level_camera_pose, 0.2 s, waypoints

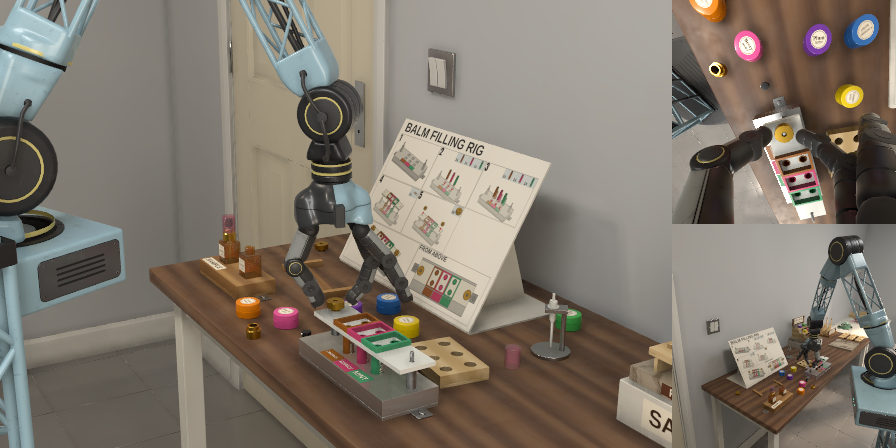R -3 552 1442, 2 100 0, 98 -2 17, 31, tips 0 -28 176, 30 105 172, 0 26 178, -30 101 173. Base. Camera 1452, 0 30 96, 100 0 0
R499638611502600500598498517031t500500500i500500500m500500500r500500500 B500500500

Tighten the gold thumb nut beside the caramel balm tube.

R499637610502600501584498554036t500497500i500515489m500503499r500516490
